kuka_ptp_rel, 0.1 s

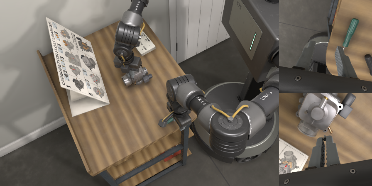R joints 105 4 -115 72 -71 22 101, 600 -82 907, 0 1 -100, -84 54 1, 6. L joints 107 30 -113 117 -71 7 8, 469 208 889, 0 0 -100, 22 -98 0, 40. Torso joints 671. Base. Camera 623 654 1989, -3 -50 -86, -96 26 -12

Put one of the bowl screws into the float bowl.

R: PTP_REL {A1 -0.34, A2 0.09, A3 -0.06, A4 0.08, A5 0.21, A6 -0.33, A7 0.05}
R: GRIP(0.2)
